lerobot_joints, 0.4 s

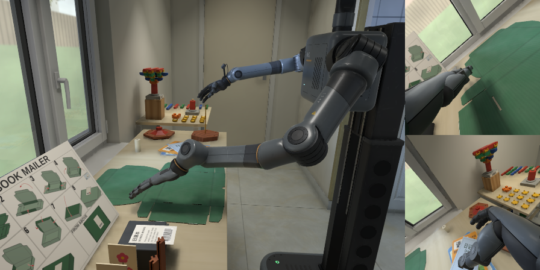R joints -30 80 16 104 82 -28 76, 535 -540 998, 51 62 -59, 62 -75 -24, 75, tips 17 1 124, 28 92 125, 6 93 125, -17 92 121. L joints 29 31 -51 74 12 -45 54, 651 166 741, 4 0 -100, -100 3 -4, 28, tips 58 -103 74, 33 -143 97, 6 -153 102, -22 -144 97. Torso joints 687. Base. Camera 467 1025 1242, 5 -96 -29, -100 -6 1
{"right_j1.pos": -29.8, "right_j2.pos": 80.3, "right_j3.pos": 16.2, "right_j4.pos": 103.8, "right_j5.pos": 82.5, "right_j6.pos": -27.8, "right_j7.pos": 75.6, "right_grip.pos": 78, "right_thumb_x.pos": 17.0, "right_thumb_y.pos": 1.4, "right_thumb_z.pos": 124.0, "right_index_x.pos": 27.7, "right_index_y.pos": 92.3, "right_index_z.pos": 125.0, "right_middle_x.pos": 5.6, "right_middle_y.pos": 92.5, "right_middle_z.pos": 124.6, "right_ring_x.pos": -16.7, "right_ring_y.pos": 92.5, "right_ring_z.pos": 121.1, "left_j1.pos": 29.4, "left_j2.pos": 30.8, "left_j3.pos": -50.9, "left_j4.pos": 73.7, "left_j5.pos": 11.9, "left_j6.pos": -45.3, "left_j7.pos": 54.2, "left_grip.pos": 29, "left_thumb_x.pos": 58.2, "left_thumb_y.pos": -103.0, "left_thumb_z.pos": 73.8, "left_index_x.pos": 33.3, "left_index_y.pos": -142.6, "left_index_z.pos": 96.8, "left_middle_x.pos": 5.6, "left_middle_y.pos": -152.6, "left_middle_z.pos": 101.7, "left_ring_x.pos": -21.9, "left_ring_y.pos": -144.2, "left_ring_z.pos": 97.3, "t1.pos": 687.0, "forward.pos": 0.0, "left.pos": 0.0, "turn_left.pos": 0.0}

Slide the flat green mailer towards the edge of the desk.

{"right_j1.pos": -10.5, "right_j2.pos": 72.8, "right_j3.pos": -5.1, "right_j4.pos": 97.1, "right_j5.pos": 77.3, "right_j6.pos": -25.5, "right_j7.pos": 83.8, "right_grip.pos": 78, "right_thumb_x.pos": 17.1, "right_thumb_y.pos": 1.1, "right_thumb_z.pos": 124.0, "right_index_x.pos": 27.7, "right_index_y.pos": 91.7, "right_index_z.pos": 124.9, "right_middle_x.pos": 5.6, "right_middle_y.pos": 92.7, "right_middle_z.pos": 124.6, "right_ring_x.pos": -17.0, "right_ring_y.pos": 92.2, "right_ring_z.pos": 121.1, "left_j1.pos": 29.5, "left_j2.pos": 30.4, "left_j3.pos": -51.0, "left_j4.pos": 72.7, "left_j5.pos": 11.8, "left_j6.pos": -44.7, "left_j7.pos": 54.1, "left_grip.pos": 29, "left_thumb_x.pos": 57.9, "left_thumb_y.pos": -103.1, "left_thumb_z.pos": 73.7, "left_index_x.pos": 33.7, "left_index_y.pos": -142.7, "left_index_z.pos": 96.6, "left_middle_x.pos": 5.6, "left_middle_y.pos": -152.1, "left_middle_z.pos": 102.2, "left_ring_x.pos": -21.9, "left_ring_y.pos": -143.5, "left_ring_z.pos": 97.8, "t1.pos": 687.0, "forward.pos": 0.0, "left.pos": 0.0, "turn_left.pos": 0.0}
